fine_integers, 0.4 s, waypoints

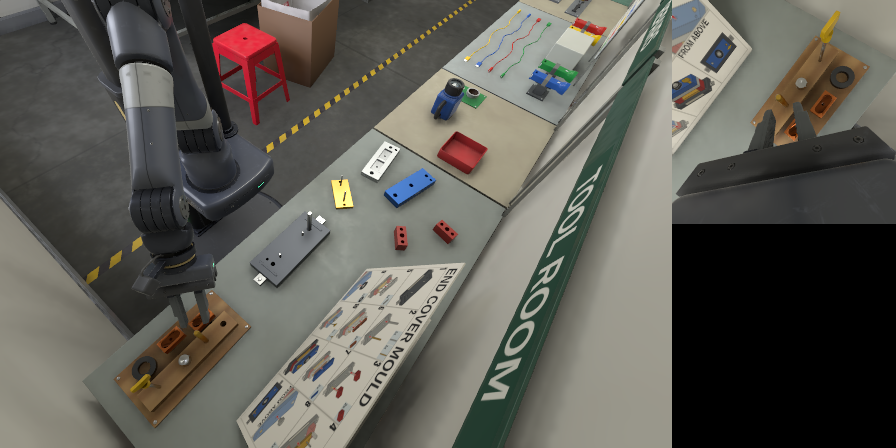R 445 -323 100, 44 -35 -83, -62 -78 0, 28. Base. Camera 711 -314 721, -26 46 -85, 78 62 9
44466,-32294,9952,26690,-9343,8250,2827,0,0,0

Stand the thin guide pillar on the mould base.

46897,-34045,5375,26690,-9343,8249,2827,2,-15,3
